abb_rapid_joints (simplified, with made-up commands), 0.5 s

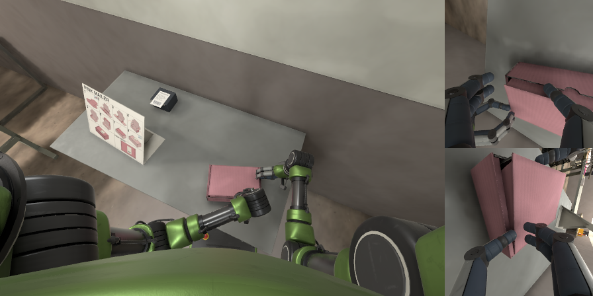R joints 7 -7 95 8 -90 -99, 411 -147 102, -2 74 -67, -2 67 74, 12, tips 0 -12 144, 12 16 147, -12 16 146. L joints -64 -5 100 -20 -106 -26, 290 -111 115, 23 -37 -90, 6 93 -36, 81, tips 0 50 145, 12 -48 147, -12 -49 146. Torso joints 784. Base. Camera 94 5 971, 46 4 -89, 9 -100 0
T_ROB_R: MoveAbsJ [7.4,-6.5,95.3,7.6,-89.8,-99.2], v10, fine, tool0;
T_ROB_R: g_MoveTo 11.5;
T_ROB_R: Set_thumb [0.0,-12.4,143.7];
T_ROB_R: Set_index [11.5,16.1,146.6];
T_ROB_R: Set_middle [-11.5,16.4,146.4];
T_ROB_L: MoveAbsJ [-64.0,-4.8,99.8,-20.4,-105.6,-25.7], v10, fine, tool0;
T_ROB_L: g_MoveTo 81.4;
T_ROB_L: Set_thumb [0.0,49.9,145.3];
T_ROB_L: Set_index [11.5,-48.4,146.7];
T_ROB_L: Set_middle [-11.5,-48.8,146.5];
Set_torso [784.4];
Set_base [0.0,0.0,0.0];

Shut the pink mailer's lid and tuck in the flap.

T_ROB_R: MoveAbsJ [7.3,-6.5,94.5,7.8,-89.3,-99.0], v10, fine, tool0;
T_ROB_R: g_MoveTo 34.9;
T_ROB_R: Set_thumb [0.0,-35.4,149.8];
T_ROB_R: Set_index [11.5,16.4,146.5];
T_ROB_R: Set_middle [-11.5,15.9,145.9];
T_ROB_L: MoveAbsJ [-63.5,-4.6,101.5,-20.8,-107.1,-26.9], v30, fine, tool0;
T_ROB_L: g_MoveTo 82.2;
T_ROB_L: Set_thumb [0.0,50.7,145.7];
T_ROB_L: Set_index [11.5,-47.8,147.0];
T_ROB_L: Set_middle [-11.5,-48.6,146.5];
Set_base [0.0,-0.1,0.0];
